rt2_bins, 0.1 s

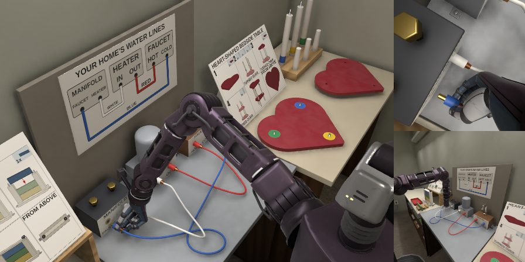R 406 -481 49, 80 21 -56, -52 -20 -83, 11, tips 13 28 104, 19 53 106, 5 51 105, -8 36 47, -18 35 43. Base. Camera 493 279 1056, -31 -70 -65, -92 40 0

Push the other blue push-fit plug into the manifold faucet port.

0 129 126 128 128 128 128 255 128 128 128 128 128 128 128 128 128 128 128 128 128 128 128 128 128 128
